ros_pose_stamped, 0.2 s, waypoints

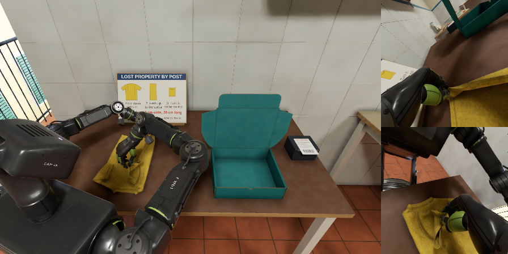R 392 83 885, -1 0 -100, -76 65 0, 0, tips 19 49 121, 20 61 126, 4 51 123, -12 51 122, -28 53 109. L 655 144 856, 12 -19 -98, -54 81 -22, 0, tips 17 -46 122, 21 -59 127, 3 -50 124, -12 -48 121, -28 -49 109. Base. Camera -100 -420 1572, 74 31 -60, 38 -92 -1
right_pose: {position: {x: 0.3918, y: 0.0830, z: 0.8853}, orientation: {x: 0.417, y: -0.909, z: 0.000, w: 0.003}}
right_gripper: {position: 0.0000}
right_thumb: {thumb_x: 0.0186, thumb_y: 0.0486, thumb_z: 0.1210}
right_index: {index_x: 0.0197, index_y: 0.0609, index_z: 0.1262}
right_middle: {middle_x: 0.0043, middle_y: 0.0513, middle_z: 0.1228}
right_ring: {ring_x: -0.0122, ring_y: 0.0506, ring_z: 0.1218}
right_little: {little_x: -0.0279, little_y: 0.0529, little_z: 0.1093}
left_pose: {position: {x: 0.6551, y: 0.1443, z: 0.8562}, orientation: {x: -0.285, y: 0.952, z: -0.107, w: 0.030}}
left_gripper: {position: 0.0000}
left_thumb: {thumb_x: 0.0173, thumb_y: -0.0457, thumb_z: 0.1223}
left_index: {index_x: 0.0210, index_y: -0.0587, index_z: 0.1270}
left_middle: {middle_x: 0.0031, middle_y: -0.0497, middle_z: 0.1238}
left_ring: {ring_x: -0.0125, ring_y: -0.0477, ring_z: 0.1215}
left_little: {little_x: -0.0275, little_y: -0.0488, little_z: 0.1092}
base: {forward: 0.0000, left: 0.0000, turn_left: 0.000}

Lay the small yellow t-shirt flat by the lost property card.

right_pose: {position: {x: 0.3880, y: 0.0941, z: 0.8702}, orientation: {x: 0.468, y: -0.884, z: 0.001, w: 0.000}}
right_thumb: {thumb_x: 0.0218, thumb_y: 0.0802, thumb_z: 0.1001}
right_index: {index_x: 0.0198, index_y: 0.0331, index_z: 0.1138}
right_middle: {middle_x: 0.0048, middle_y: 0.0442, middle_z: 0.1190}
right_ring: {ring_x: -0.0122, ring_y: 0.0505, ring_z: 0.1218}
right_little: {little_x: -0.0278, little_y: 0.0529, little_z: 0.1093}
left_pose: {position: {x: 0.6534, y: 0.1483, z: 0.8489}, orientation: {x: -0.285, y: 0.950, z: -0.120, w: 0.034}}
left_thumb: {thumb_x: 0.0215, thumb_y: -0.0808, thumb_z: 0.0989}
left_index: {index_x: 0.0191, index_y: -0.0278, index_z: 0.1120}
left_middle: {middle_x: 0.0044, middle_y: -0.0421, middle_z: 0.1192}
left_ring: {ring_x: -0.0125, ring_y: -0.0476, ring_z: 0.1215}
left_little: {little_x: -0.0274, little_y: -0.0487, little_z: 0.1092}
